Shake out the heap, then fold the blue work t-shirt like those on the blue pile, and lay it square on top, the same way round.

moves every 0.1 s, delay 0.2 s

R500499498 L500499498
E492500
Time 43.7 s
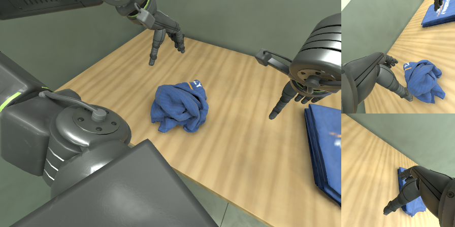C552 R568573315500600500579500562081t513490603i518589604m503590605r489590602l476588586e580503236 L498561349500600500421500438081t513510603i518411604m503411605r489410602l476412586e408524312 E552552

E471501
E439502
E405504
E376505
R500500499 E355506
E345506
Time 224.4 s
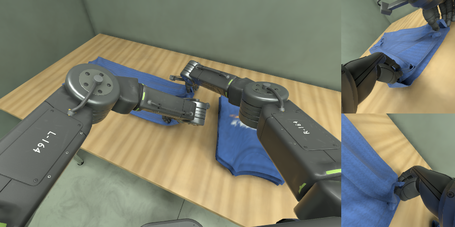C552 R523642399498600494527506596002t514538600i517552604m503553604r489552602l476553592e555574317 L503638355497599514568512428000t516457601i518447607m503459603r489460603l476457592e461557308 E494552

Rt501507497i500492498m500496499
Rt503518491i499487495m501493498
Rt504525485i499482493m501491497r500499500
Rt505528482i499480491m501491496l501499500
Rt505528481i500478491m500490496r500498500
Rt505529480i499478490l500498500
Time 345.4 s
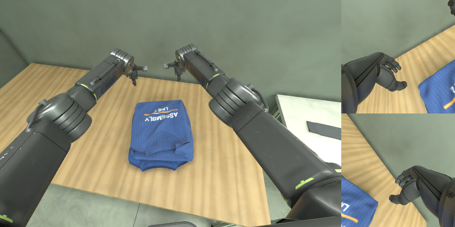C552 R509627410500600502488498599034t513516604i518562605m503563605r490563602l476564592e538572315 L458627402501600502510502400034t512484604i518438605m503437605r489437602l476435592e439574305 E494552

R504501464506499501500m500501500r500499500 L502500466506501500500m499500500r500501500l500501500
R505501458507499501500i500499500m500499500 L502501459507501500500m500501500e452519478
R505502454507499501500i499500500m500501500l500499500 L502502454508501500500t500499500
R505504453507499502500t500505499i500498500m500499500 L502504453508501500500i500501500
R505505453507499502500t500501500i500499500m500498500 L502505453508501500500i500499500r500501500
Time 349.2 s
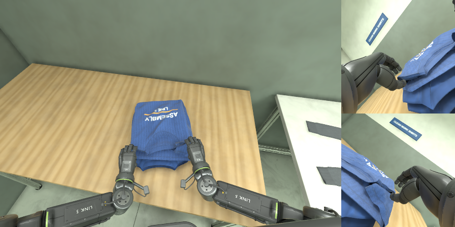C552 R519660334486571569485430569026t513521604i518559605m503559605r490559602l477562592e591617256 L463662326499571571501571429027t512480604i518441605m503441605r489441602l476439592e402612251 E494552

hold
R501500503500502501500t500499500 L499501504t500502500i500498500m500498500r500498500l500498500
R502501506501504501500 L498503508501501501500t500503500i500497500m500496500r500497500l500497500
R502504511 L497505514t500504500i500496500m500496500r500496500l500496500
R502506513 L496506517
R502507513500501500500 L496505518500500500500t500502500i500498500m500498500
R501506512 L497504518m500499500
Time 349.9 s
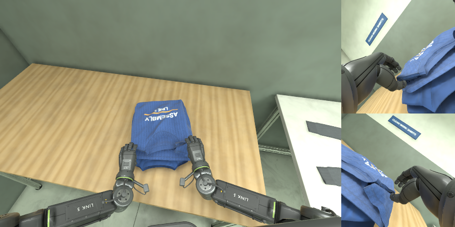C551 R520661336487570570488429569026t512520604i518559605m503559605r490559602l477562592e590618256 L462663329499570571500571430032t512483604i518438605m503438605r489438602l476436592e403612252 E494552

R500504512 L498502517
R499502513 L499502517
R499500514 L499500516e504498512
R499499513 L500499515
R499496512 L500498512
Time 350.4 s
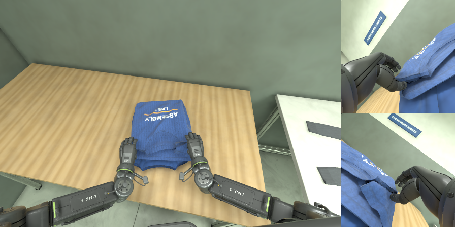C552 R520664342488570570489429569027t512520604i518559605m503559605r490559602l477562592e587619260 L461665337499570571500571430036t512485604i518436605m503436605r489436602l476435592e406612257 E494552

R499495510 L500497509t500498500i500502500m500502500r500502500l500501500
R499493506 L500496504t501494500i500503500m500501500r500505500l500505500
R499492503 L500496501t500498500i500502500m500502500r500502500l500501500
R500491501 L500496498t500495500i500502500r500504500l501505500
R500492500 L500496498t501485496i500508498m500505499r500504500l501504500
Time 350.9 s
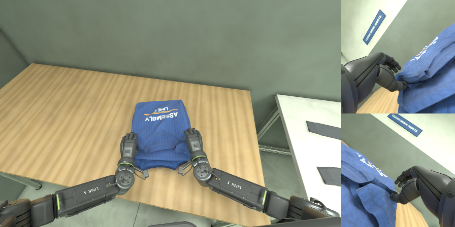C552 R519662347488571570489429570027t512520604i518559605m503559605r490559602l477562592e586619262 L461664342499570571500571430032t512483604i518438605m503438605r489438602l476436592e406612259 E494552

Lt500498500i500501500m500501500r500502500l500502500
Lt500504501m500501501r500498500l500498500
Li500497501m500500501
hold
hold
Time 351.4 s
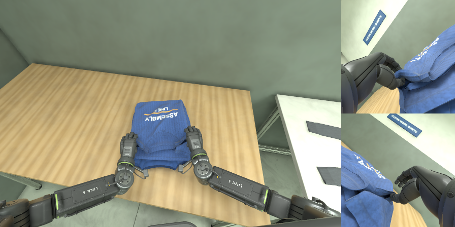C552 R519660347488571570489429570027t512520604i518559605m503559605r490559602l477562592e586618262 L461663342499570571500571430025t513478604i518441605m503440605r489441602l477439592e406611259 E494552

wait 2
R500501500t500502500i500499500r500496500l500495500 L500501499t500499500i500501500m500501500r500502500l500501500
R500503501t501509498i500495499m500498499r500495500l500494500 L500502500t500497500i500502500m500504500r500503500l500502500
R500504502t500502500i500498500m500499500r500497500l500497500 L500504501t500495499m500502499r500506500l500506500
R499504502t501511497i500494498m500497499r500497500l501497500 L500504502t501486497i500506499m500504499r500506500l500506500
R499503502t500498501i500500501m500500501 L500503501t500496500i500504500m500504500r500504500l500503500
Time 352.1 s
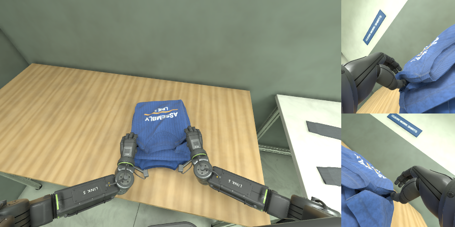C552 R519661348488571570489429570019t513525603i518556605m503557604r490555602l476557592e586618262 L461664342499570571500571430023t513478604i518442605m503443605r489443602l477441592e406611259 E494552

R500502502t500501501i500497501m500497501 L500502501i500504500l500502500
Ri500499501m500497501 Lt501490497i500506499m500503499r500503500l500504500
Rt500505499i500496499m500498500r500497500l500497500 Lt503473488i499515495m500508497r500504500l500505500
Rt502521493i499488496m500494498r500495500l500496500 Lt503473487i499515495m500508497r500504500l500504500
Rt500503499i500498499m500498499r500498500l500498500 Li499512495m500507497r500503500l500503500
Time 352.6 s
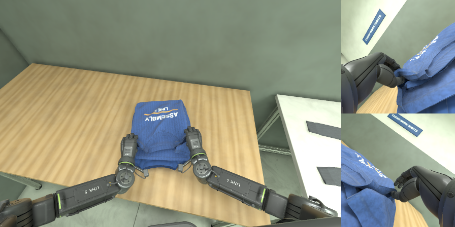C552 R519662349488570570489429570015t513526604i518553605m503554605r490553602l477555592e585619263 L461665343499570571500571430006t514467603i518450604m504448605r489448602l477447592e407612259 E494552

Rt501511496i500494498m500496498r500497500l500497500 Lt503479489i500514495m500506498r500503500l500503500
Rt499492502i500504501m500500501r499500500l500500499 Lt502481490i500513495
Rt500506498i500497499m500498500r500498500l500498500 Lt502483492i500512496m501505499r500502500
Rt502518491i499490496m500495498r500498500 Lt501487494i499511496m501504499r500502500l500502500
Rt504525486i499486494m500493497l500498500 L500500499t501491496i500509497m500503499r500502500
Rt504525485i499484493m500494497 Lt501489496m500504499
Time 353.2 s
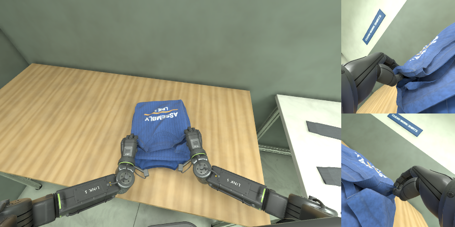C552 R519662349488570570489429570003t513534602i517549604m503550604r489549602l477551592e585619263 L461665343499570571500571430000t514463602i517450605m503452604r489453602l477452592e407612259 E494552

Rt506527482i500481491m501493497r500499500l500498500 Lt502481490i500514495m500506498
Rt506528481m501492497r500499500 Lt502479489i499515494
Rt507528480i501479490r500498500l500498500 Lt504470480i498521490m501510495r500501500l500501500
Rt506528480m500490496 Lt505467477i498522489m501511495
Rt506528480r500498500 Li498523489
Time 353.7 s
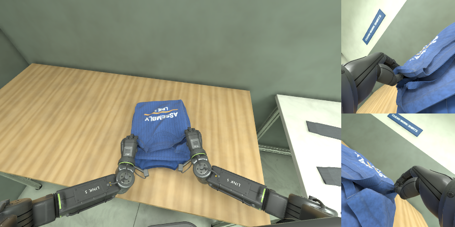C552 R519662349488571570489429570000t513541600i517548604m504548604r490546602l477547592e585619263 L461665343499570571500571430000t514463602i518450605m504452604r489455602l477454592e407612259 E494552

Ri499478490l500499500 Lr500501500
Rt505528480m502491496r500498500l500498500 Lt504467477m500511495l500501500
Ri499478489m502491496 Lt504467476i498524488r500502500
R500500498t506529479i499477489r500498500l500498500 L500499498
R499500496i499477488m500490495 L500499497i498525488m499512494l500501499
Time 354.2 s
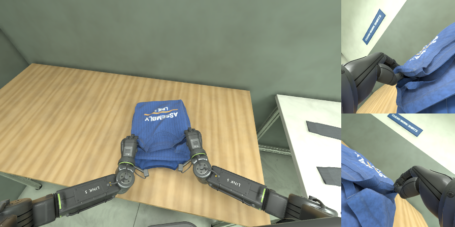C552 R519662349488571570489429570000t513541601i517547605m504546604r490543602l477545592e585619263 L461665343499570571500571430000t515463602i518450605m505453605r489457603l476455592e407612259 E494552

R499500493 L500500495t505467476
R499500490t505530478r500499500l500499500 L499500493
R499501488e503499497 L498500491t505466476
R499501486 L498500490
R498502485 L498501490
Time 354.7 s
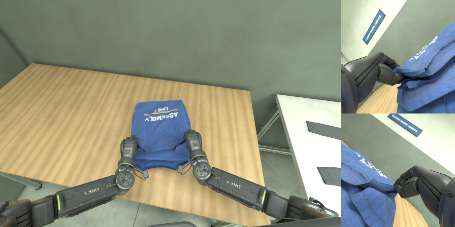C552 R519662347488570570489429570000t513541601i517547605m502545604r490542602l477543592e585619262 L461665341499570571500571430000t515463602i518450606m505453605r489458603l476456591e407612259 E494552

R498502484 L498501489
R498501484 L498501489
R499501485 L498500490
R499501488 L499500492
L499500495
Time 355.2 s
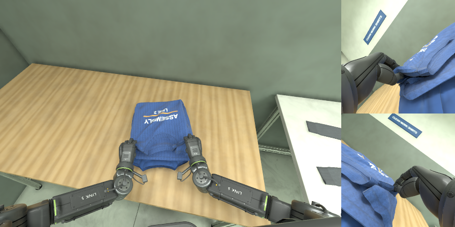C552 R518663340488571570489429570000t513542601i517547605m502545604r490541602l477543592e587619259 L460666337499570571500571430000t515463602i518450606m505453605r489458603l476456591e405612256 E494552

hold
hold
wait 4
R500499497 L500498498
R500498496
R500498493 L499497497
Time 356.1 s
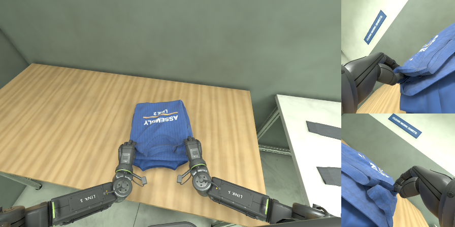C552 R518663339488571570489429570000t513542601i517547605m502545604r490541602l477543592e587619258 L459666336499570571500571430000t515463602i518450606m505453605r489458603l476456591e405612255 E494552

R499498491 L499497496
R499499489 L498497495500500499500
R499499488 L498497495
R499499488 L498498495
R499499489 L499498494
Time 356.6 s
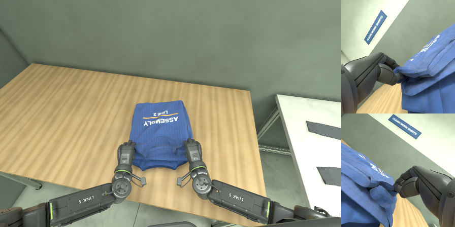C552 R517663336488571570489429570000t513542601i517547605m502545604r490541602l477543592e587619256 L459665335499570571501571430000t515463602i518450606m505453605r489458603l476456591e404611255 E494552

R499500489 L499499494
R499500488 L499500494
R499501488 L498501494
R499502488 L499502494
R499504489 L499503494
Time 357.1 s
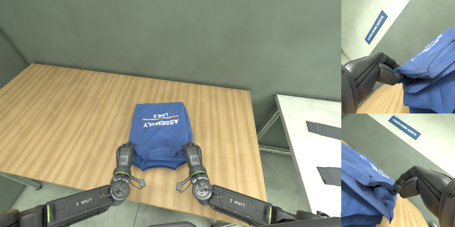C552 R517663331488571570489429570000t513542601i517547605m502545604r490541602l477543592e588619253 L458665333500570571501571430000t515462602i518450606m505453605r489458603l476456591e403611253 E494552

R499505489 L499505494
R499506490 L499505494
R499506491 L499505494
R500505492 L500504495
R500504494i499476488 L500503496
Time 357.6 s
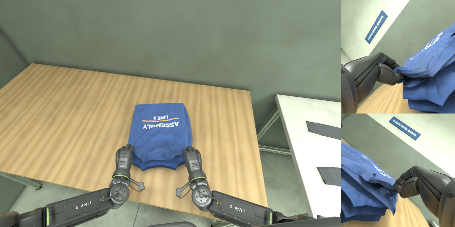C552 R517665327488570570489429570000t513542601i517547605m502545604r490541602l477543592e588620252 L458667331500570571501571430000t515462602i518450606m505453605r489458603l476456591e403611252 E494552

R500502496 L500502497
hold
hold
Rt506531477
hold
Rm502490495
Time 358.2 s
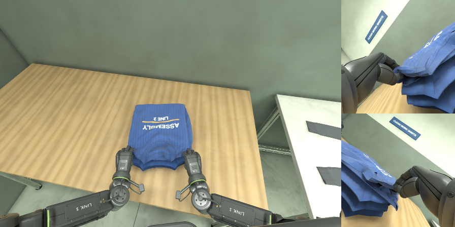C552 R516666326488570570489429570000t513542601i517547605m502544604r490541602l477542592e587620251 L458668330500570571501571430000t515462602i518450606m505453605r489458603l476456591e403612252 E494552

Rr500499500l500499500
Ri499475487
R501500498 L499500499
R503501497 L498501498
R505503496 L496502497
R507504496 L495503495
R506505496 L494503495
R505504497 L495503495
R503503498
hold
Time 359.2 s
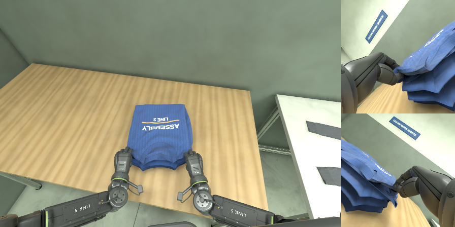C552 R518667325488571570489429570000t513542601i517547605m502544604r490541602l477542592e588620250 L456669329500571571501571429000t515462602i518450606m505453605r489458603l476456591e402611251 E494552

hold
R501500499
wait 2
Rt505531478 L500499499t504467477
R501499500t504523486i499481491m502494497r500502500l500502500 Lt502474485i499520491m499509496r500498500l500498501
R501498501t501501498i500495497m501503500r500507500l499508500 L500498500t499495497i499507497m499500499r500493500l500493501e498498504
R500497502t499491503i500499500m501503501r500507500l500506500 L500497501t499507501i501501499m499498500r500493500l500494500
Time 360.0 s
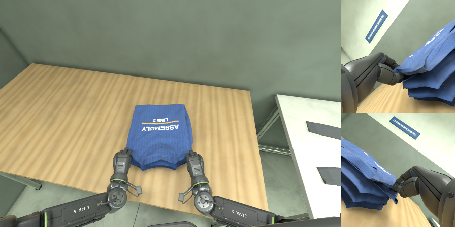C552 R519668325488570570489429570000t513542601i517547606m502544604r490541602l477542592e588619250 L455670328500570571501571430000t515463602i518450606m505453605r489458603l476456591e402611251 E494552

R500496502t499483503i500506500m501509501r500510500l500508500e502499505 L500496502t499515502i503495500m499492500r500490500l500492500
R500496502t499486503i500502500m501505501r500504500l501504500 L500496502t499511502i502497500m499496500r500496500l501496500
R500497501t500487501i500507499m500508500r500508500l500507500 L500497502t499512501i501493500m500493500r500493500l500492500
R500498501t500490500i500509500m500508500r500509500l500508500 Lt500508500i500493500m500493500r500492500l500492500
Rt500494500i500508500l500508500 L500498500t500505500l500493500
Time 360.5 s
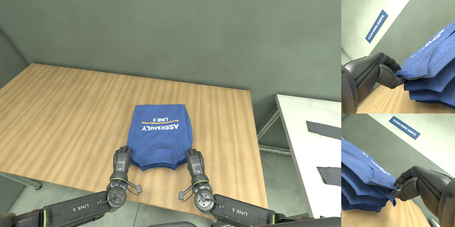C552 R519667326488570570489429570012t512527605i518551606m504552605r490551602l477552592e589619251 L455668329500571571501571430016t513475604i518447605m503447605r489447602l477447592e401611252 E494552

Rr500505500l500506500 L500499500m500497500
Ri500501500
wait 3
R500499496t500498500i500502500m500502500r500502500l500502500 L500499495t500502500i500498500m500498500r500498500l500497500
R500498492 L500499491t500503500i500497500m500497500r500497500
R501498486t500496500i500504500m500504500r500503500l500504500 L500499485t500504500i500496500m500497500r500497500l500496500
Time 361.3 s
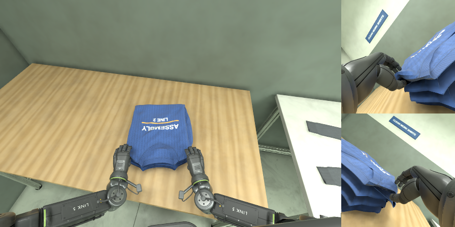C551 R519667326488570570489429570028t512519605i518560605m503559605r490560602l476562592e589619251 L455668330500570571501571430028t512481604i518440605m503440605r489440602l477439592e401610252 E494552

R502499482t500498500i500502500m500502500l501502500 L499499482i500498500m500498500
R502499478t500497500i500503500m500503500r500503500l501503500 L499499478t500504500i500498500m500498500r500498500l500498500
R503498476i500501500r500502500 L498498476t500503500i500498500m500497500r500498500l500498500
R503497475t500497500i500502500m500502500r500502500l500502500 L498496475500500500500r500498500
R503494475 L498494475
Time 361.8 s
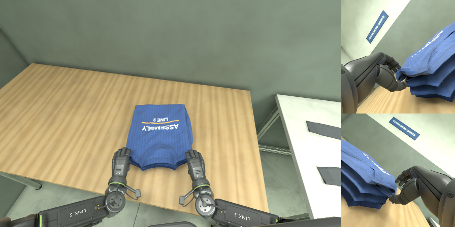C551 R519666320488570570489429570036t512515605i518564605m503564605r489564602l477566592e591618248 L455668323500571571501571429037t512486604i518436605m503436605r489436603l477434592e399610248 E494552

R502488477m500501500r500501500 L499488477
R502482480 L499483480e489493483
R502478484 L499477485e489492485
R502477489 L499476490
R501483494 L500482494
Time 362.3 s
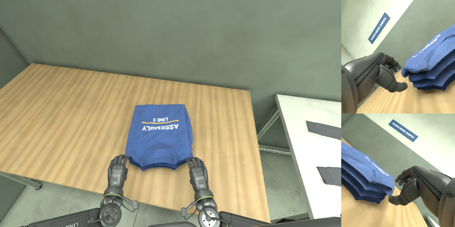C551 R520663311488571570489429570040t512513605i518565605m503565605r489566602l477567592e594617244 L454665315500571571501571429040t512487604i518435605m503434605r489434602l477433592e396608244 E494552

R500490498 L500490497
hold
R500499500500500500500
hold
hold
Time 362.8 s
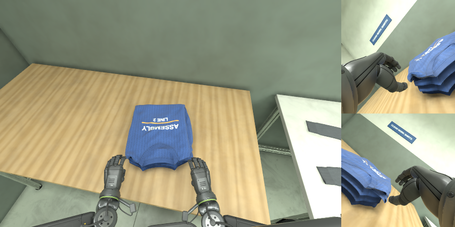C551 R521657309488571570489429570040t512513605i518565605m503566605r489566602l477567592e597615242 L454658312500571571501571429040t512487604i518435605m503434605r489434602l477433592e393606241 E494552

R504497500499499499500t501499500i500502500m500501500r500501500l500502500 L498497499499500500500t500501500i500498500m500499500r500498500l500498500
R508495501498497499500t501498500m500502500r500502500l500503500 L496494499498500500500t500503500i500497500m500498500r500497500l500497500
R514491503496495499500t500497500i500504500m500504500r500504500l500504500 L493490499497500500500t500504500i500496500m500497500r500496500l500496500
R519488504495493499500t500498500i500502500m500502500r500502500l500502500 L491487498496500500500t500502500i500498500r500498500l500498500
R523486506494492498500t500495500i500505500m500505500r500505500l500502500 L490484498496500500500t500505500i500496500m500495500r500496500l500496500
R525486507494491498500t500498500i500502500m500502500r500502500 L488483498495500500500t500502500i500498500m500498500r500498500l500498500
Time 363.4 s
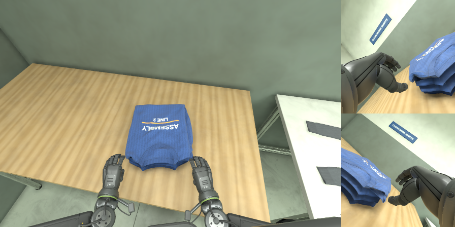C551 R523656309487572568486431571044t513511605i518568605m503568605r489568602l477571592e600613243 L453657312500572569501569428045t512489604i518432605m503432605r489431602l477430592e392604240 E494552

R524486509493490498500t500493500i500506500m500506500r500506500l500506499 L487482499495500500500t501506500i500494500m500494500r500494500l501497499
R522487510493490498500t500497500i500502500m500502500r500502500l500503500 L487483499494500500500t501502500i500498500m500498500r500498500
R519489512493490497500t500494500i500506500m500506500r500506500l500504499 L488483500494500500500t500506500i500494500m500494500r500494500l500495498
R517491514493490497500t500497500i500503500m500503500r500503500 L488484500495500500500t500502500i500498500m500498500r500498500l500499500
R516492515493490496500t500495500i500505500m500506500r500506500l500505498 L487484501495500500500t500506500i500495500m500495500r500495500l500497499
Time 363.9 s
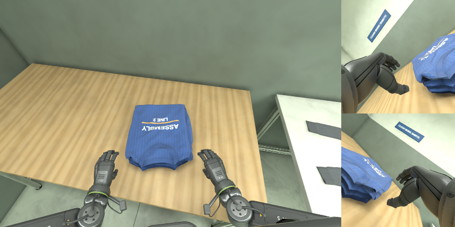C551 R533650313480579557474439575056t513505605i518574606m503574605r489574602l477576591e614597249 L447650312500578563501563422056t513495604i518426605m503426605r489426603l477425591e384596239 E494552

R515493516494490496500m500503500r500503500l500503499 L487485501495500500500t500502500i500498500m500498500r501498500l500499500
R514494515494490496500t500495500i500504500m500504500r500504500l500504498 L487485501495500500500t500505500i500495500m500495500r501495499l500495498
R514494516494490496500i500503500m500503500r500503500 L488486501495500500500t500502500i499498500m500498500r500498499l500497499
R514494516493490496500t500496500i500504500m500504500r500504500l500503498 L488486501495500500500t500505500i499495500m500495500r500495500l500496498
R514494517493490496500t500497500i500503500m500504500r500504500l500504498 L488486502495500500500t500502500i500498500m500498500r500498500
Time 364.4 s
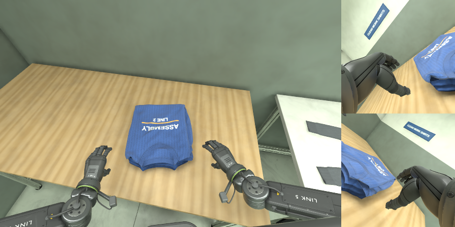C551 R538648318478585548461447576068t512499605i518580606m503580605r489580602l477580590e619588254 L442644312500582557501557418066t513500604i518421605m503421605r490421602l477421590e380589239 E494552

R514495517493490496500t500497500i500503500m500504500r500504500l499505498 L488487502495500500500t500504500i500496500m500495500r500496500l500496498
R513496517493490495500t500497500i500503500m500504500r500503500l499505497 L488487502495500500500m500497500
R512496516493490495500t500497499i500502499r500503500l499504498 L488488502495500500500t500504499i500497499m500496500r500496500l499496498
R512496517494490495500t500497499i500502499m500503500r500503500l500504498 L488488502495500500500
R511497516494490496500 L489489503495500500500t500503499i500497499m500497500r500497500l500497499
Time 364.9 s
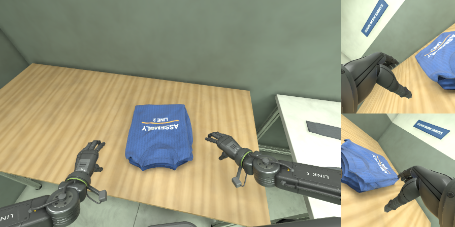C551 R544646326477591534445459573081t512493604i518586605m503586606r489586603l477584588e623578261 L437638313500586550501551414079t512506604i518414605m503415605r490415602l477416588e376580238 E494552

R511497515495491497500i500505499m500502500r500502500 L490490503496500500500t500501500i500499500m500499500r500499500l500499499
R508497512495493498500t500498500 L493492502497500500500t500502500i500498500m500498500r500498500l500498499
R506498509497495498500 L494494502498500500500r500498500
R504498506 L496497500498500500500
R502499502499499499500
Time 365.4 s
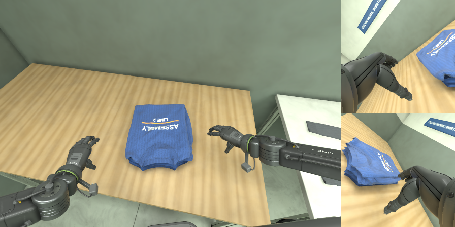C552 R548645331478595524435467569081t512490603i518588605m503589606r489590602l477587586e623572266 L433635314500589545501545411081t512510604i518412605m503412605r489411602l476413586e374575237 E494552

L499499499
hold
hold
hold
R500501502499502500500
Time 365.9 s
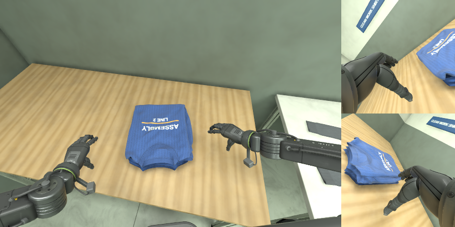C552 R549645333479595522433470568081t512489603i518589604m503589606r489590602l477588586e623570268 L432634314500590544501544410081t512510603i518411604m503411605r489410602l476412586e374573237 E494552

R499502505498504500500
R498504510497506500500
R497506513496509501500
R496508516494511501500
R495510518493513501500
R494511518493513501500
